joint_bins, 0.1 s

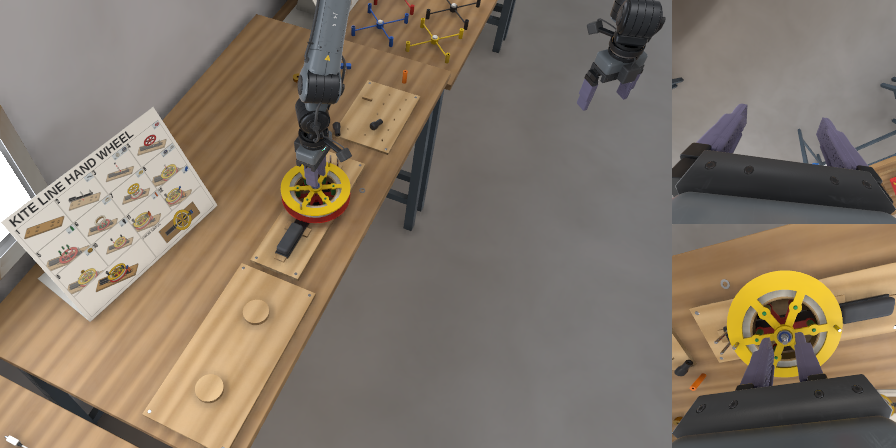R joints 33 59 -89 43 -34 13 -143, 292 -648 912, 1 0 -100, 69 -72 1, 30. L joints 16 -10 -30 84 0 -103 32, 463 -18 1118, 0 0 -100, 0 100 0, 94. Torso joints 743. Base. Camera 1260 -938 2097, -55 20 -81, 34 94 0

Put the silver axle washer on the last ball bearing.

127 135 132 151 127 114 139 83 128 128 128 128 128 128 128 255 128 128 128 128
